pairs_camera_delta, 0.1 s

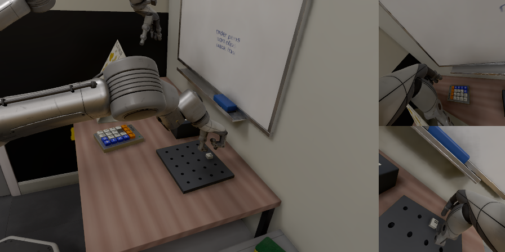R 79 88 969, -6 88 48, 92 -14 37, 12, tips 16 31 122, 18 71 124, 7 47 80, -10 43 71. L -161 -363 1101, -8 85 51, -38 45 -81, 104, tips 9 10 133, 25 -112 135, 6 -113 135, -11 -113 131. Base. Camera 1379, 8 -86 -51

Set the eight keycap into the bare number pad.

R: position x=-1 y=+8 z=+6 rotation rx=-0.1 ry=+0.8 rz=+0.6 grip=+1 thumb thumb_x=+0 thumb_y=+0 thumb_z=+0 index index_x=+0 index_y=+0 index_z=+0 middle middle_x=+0 middle_y=+0 middle_z=+0 ring ring_x=+0 ring_y=+0 ring_z=+0 | L: position x=+0 y=+0 z=+0 rotation rx=-0.1 ry=+0.0 rz=+0.0 | base forward=+0 left=+0 turn_left=+0.0
